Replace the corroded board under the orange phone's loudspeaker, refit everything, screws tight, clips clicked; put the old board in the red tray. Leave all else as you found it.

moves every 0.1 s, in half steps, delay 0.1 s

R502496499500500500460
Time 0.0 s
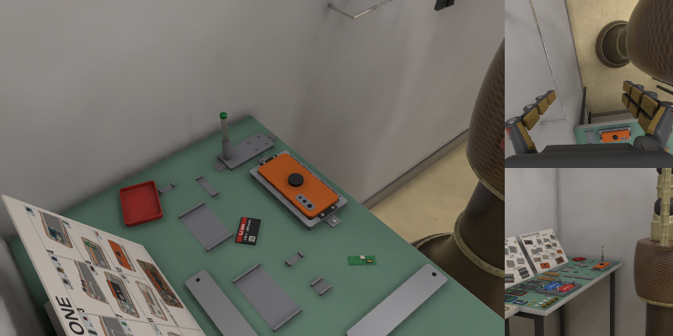C546 R583614488500600500551501414132e628460449

R489496488500500500460
R468498469500498500460
R442498447
R422498428
R407496418499496503460
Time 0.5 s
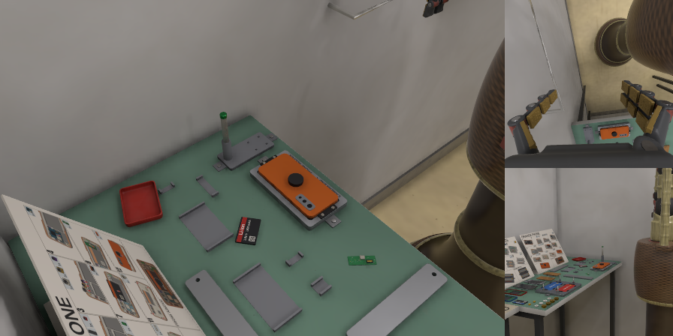C546 R573614480501600501552501414125e625460447

R399496411499494503460
R395496408496496502460
R395496408496496502460
R400498406496496502460
R406498398497496504460
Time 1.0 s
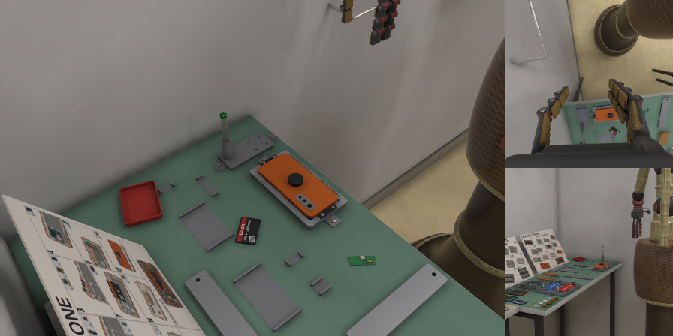C546 R545614456501600502555501416080e611464439

R430496385497496504468
R461494371
R503494365496496502500
R538494367
R562494373496496502500
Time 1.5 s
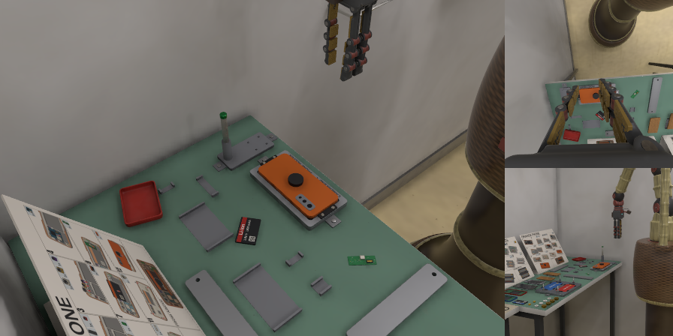C546 R534614423500600501557501418043e603467426

R571494377496496502500
R572494379497496499500
R572496379497496499500
R566496386
R560496400497498499500
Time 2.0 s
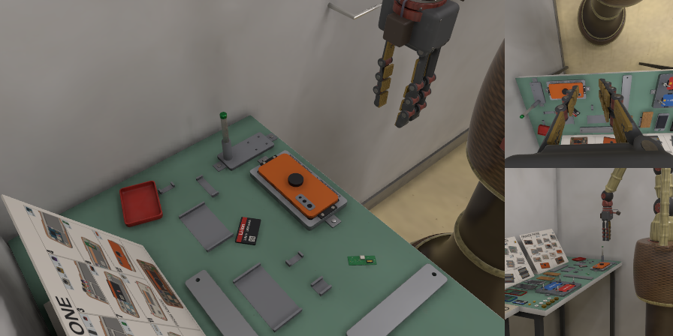C546 R551614390499600501560502420043e613463413

R550496419
R542496437496498497500
R527496461
hold
R503498501
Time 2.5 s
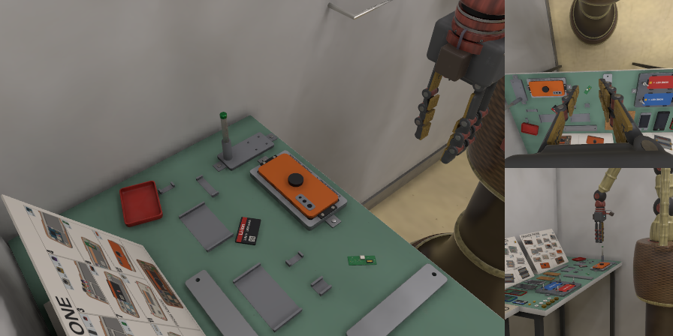C546 R562613372499600501561501421043e619462406

hold
hold
hold
hold
R503494505
hold
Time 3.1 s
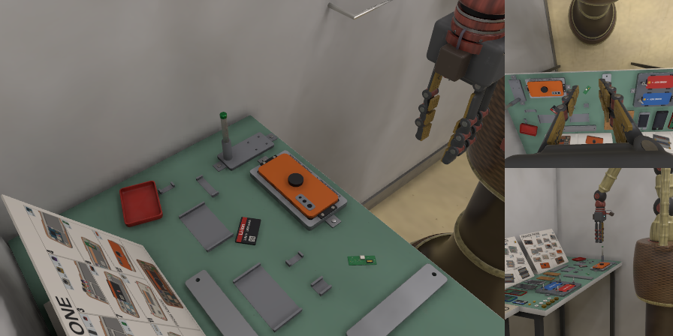C546 R562613372500600500561500421043e618463406

hold
hold
hold
B501496500
B505487500
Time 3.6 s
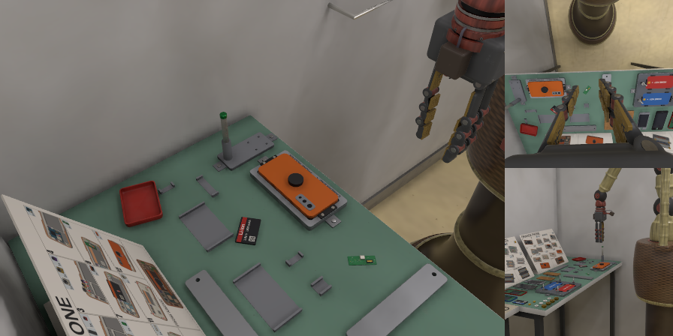C546 R562613373500600500561500421043e619462406

B511476500
B516464500
B519454500
B522447500
B524442500
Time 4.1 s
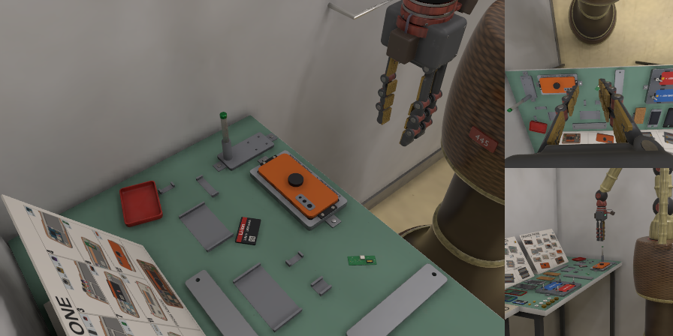C546 R546613384500600500561500421043e605463416

B525441499
B524444499
B522449500
B518456500
B514466500
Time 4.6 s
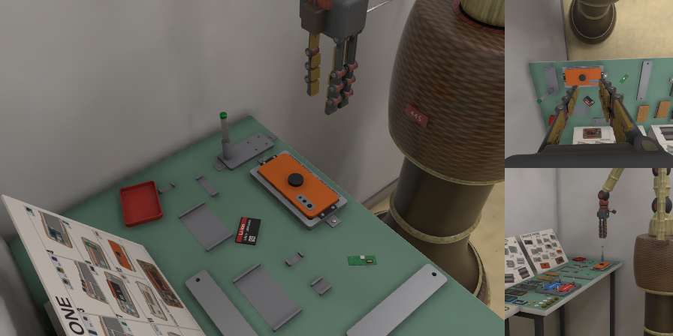C546 R520613403500600500561500421043e580462435

B509478500
hold
hold
hold
hold
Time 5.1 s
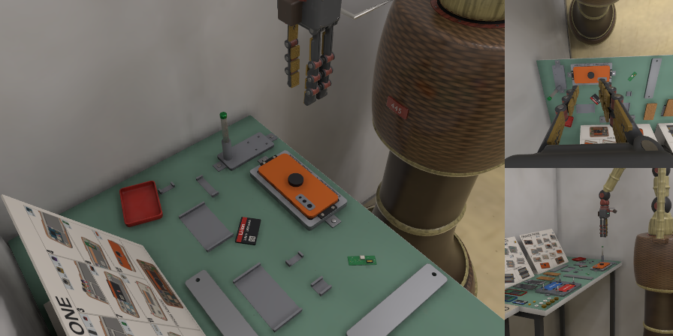C546 R515613408500600500561500421043e572462441

hold
hold
hold
hold
hold
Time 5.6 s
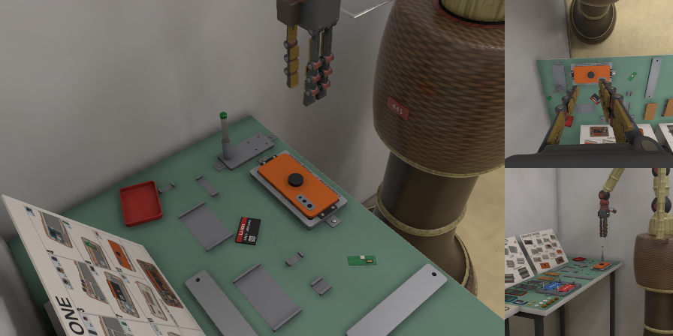C546 R514613408500600500561500421043e571462441

hold
hold
R499496503e497506499
Re501510502
Re504512503
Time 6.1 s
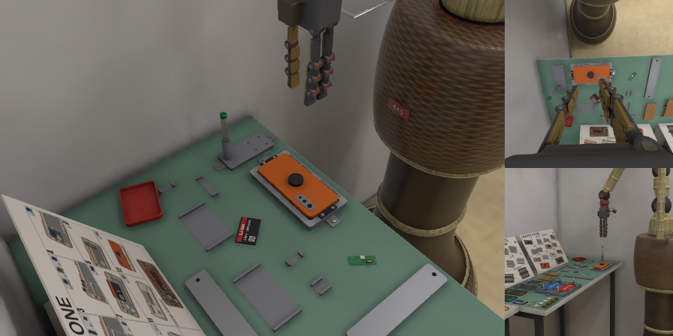C546 R514613408500600500561500421043e572463441

Re506512503
Re506514503
Re507516505
Re510518506
Re510520506
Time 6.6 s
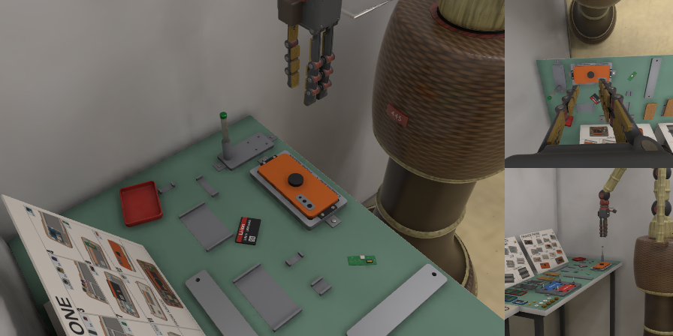C546 R514613408499600500561500421043e575465443

Re513522507
Re514524509
Re514526509
Re514526509
Re513526507
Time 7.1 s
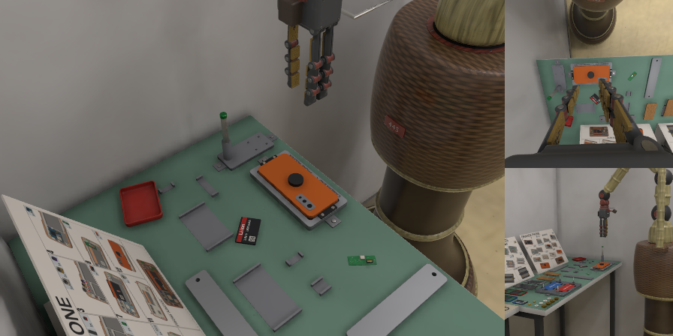C546 R514613408500600500561500421043e580471446

Re511526508
Re510526506
Re513526507
Re513526507
Re510526506
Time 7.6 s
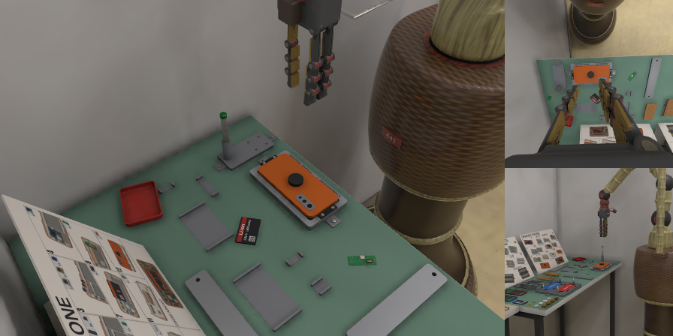C546 R514613408499600500561500421043e585477449

Re509526504
Re509526504
Re509526504
Re509526504
Re507526505
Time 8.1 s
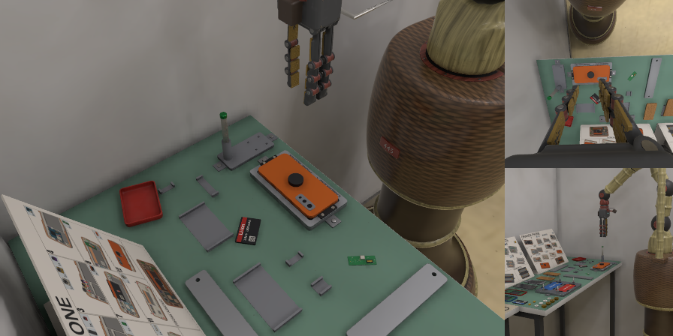C546 R514613408500600500561500421043e589484452

Re506526503
Re506524503
R499496503e506524503
Re506524503
Re505524502
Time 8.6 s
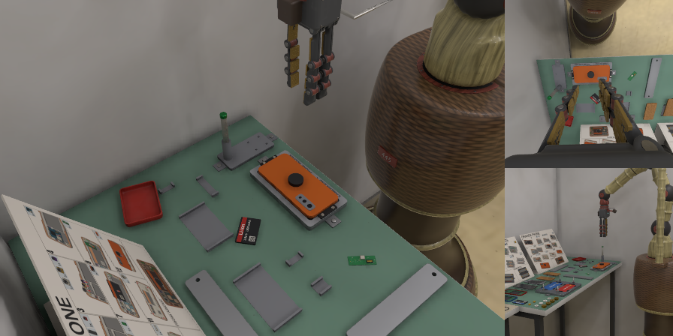C546 R514613408499600500561500421043e593490454

Re505524502
R501498502e505524502
Re505524502
Re505524502
Re504524503
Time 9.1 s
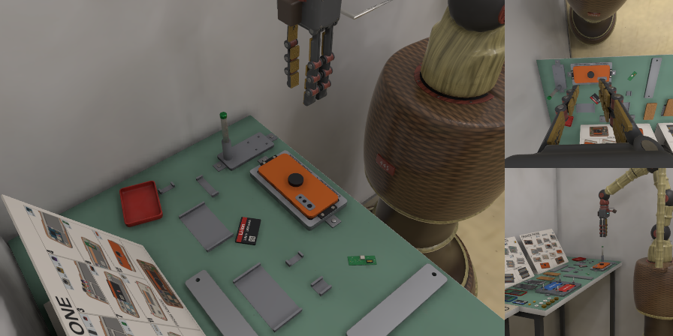C546 R514613408500600500561500421043e595497455

Re504524503
Re503524501
Re503522501
Re503522501
Re503522501
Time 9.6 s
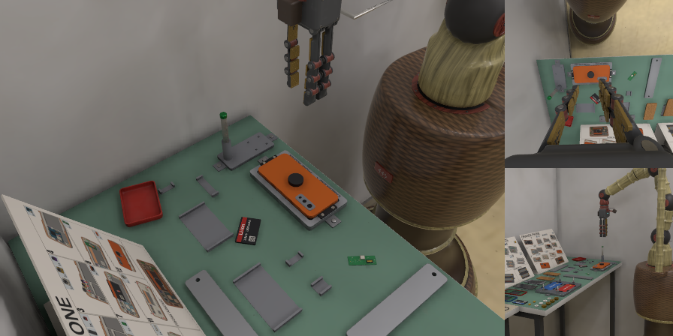C546 R514613408500600500561500421043e598503457

Re503522501
Re503522501
Re503522501
Re503522501
R501498502e500522500
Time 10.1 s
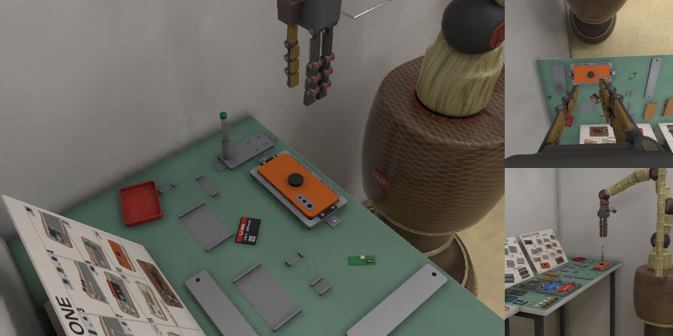C546 R514613408500600500561500421043e600509458

Re500522500
Re500522500
Re500522500
Re500522500
Re500522500
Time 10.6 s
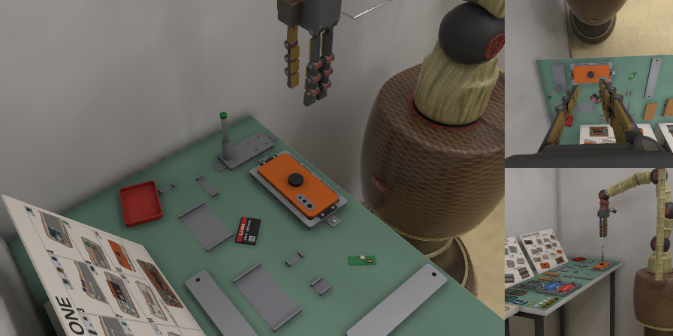C546 R514613408500600500561500421043e601514459

Re500522500
Re500522500
Re500522500
R499500503e500522500
Re499522498
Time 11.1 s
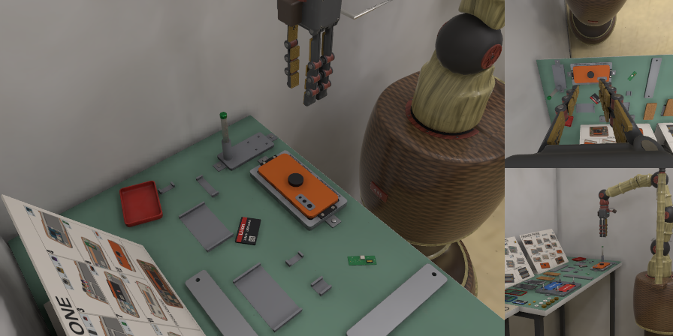C546 R514613408499600500561500421043e603520459

Re499516498
Re497508499
hold
hold
R501526502
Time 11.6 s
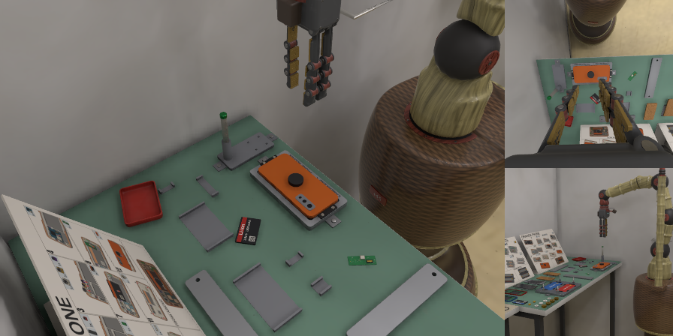C546 R514613408500600500561500421043e603524460

R501556497
R502584495
R501596493
R502608495
R501608493
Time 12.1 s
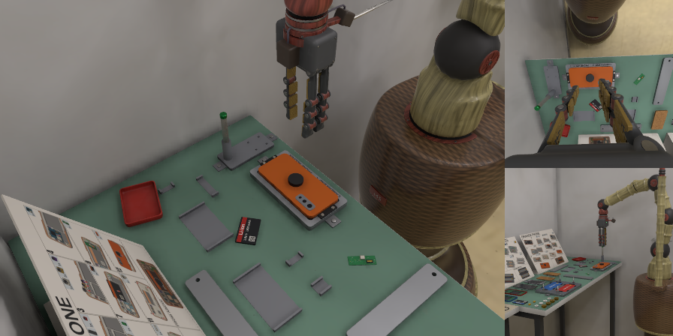C546 R514633406500600500561500421043e598525457

R502600495
R503584496
R502566499
R501546502
R501524502
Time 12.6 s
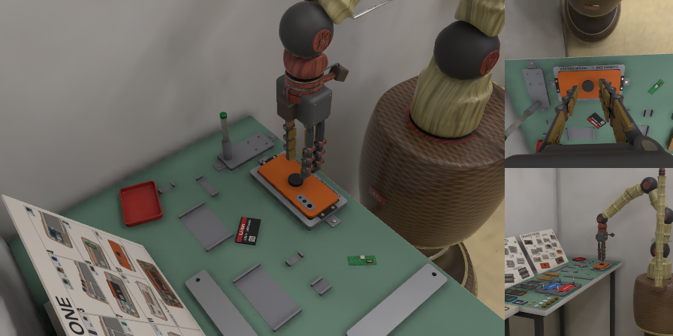C546 R514656404500600500561500421043e588528450

R502506504498500501500
hold
R501496502
hold
hold
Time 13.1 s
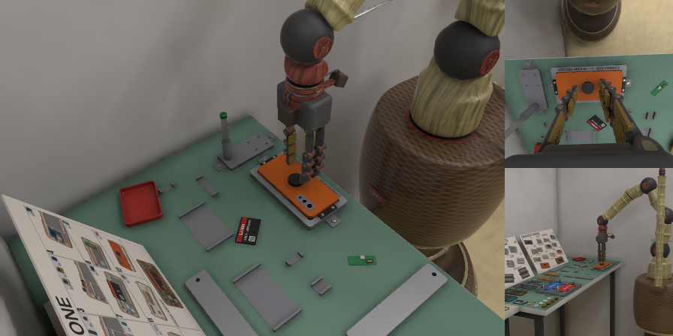C546 R514658404500600500561500421043e587529450

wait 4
R499498503
hold
hold
hold
R492512502
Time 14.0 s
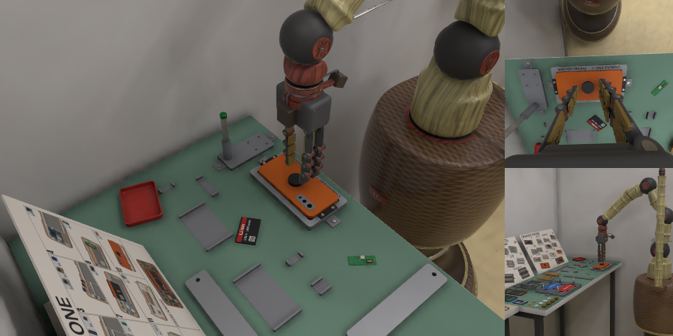C546 R514658404500600500561500421043e587529450

R486526499
R488530499
R496520500500500500500
R502512504
R502506504
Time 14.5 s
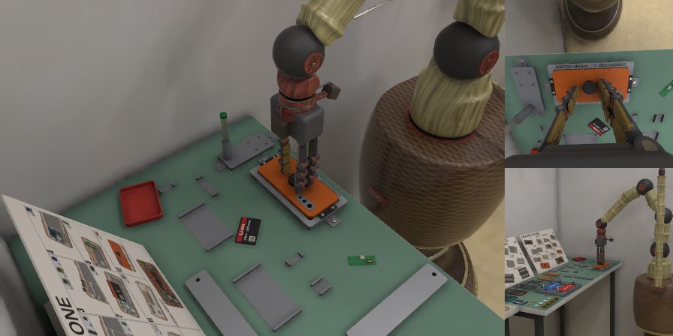C546 R511665404500600500561500421043e582531447

R502502504
hold
hold
hold
R501498502500500500479
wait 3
